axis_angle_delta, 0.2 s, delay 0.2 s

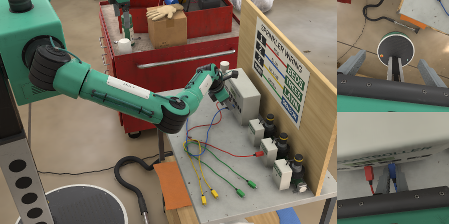R 755 -204 57, 48 -8 -87, -17 -99 0, 13. L 428 123 392, 0 0 -100, 0 -100 0, 110. Base. Camera -28 -1411 1167, 30 72 -62, 91 -41 -4

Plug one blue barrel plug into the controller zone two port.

right position: 1.7 -0.3 0.1; rotation: -0.13 -0.99 -0.09 0.9; gripper: 0.0
left position: 0.1 0.0 0.0
base: 0.0 0.0 0.0
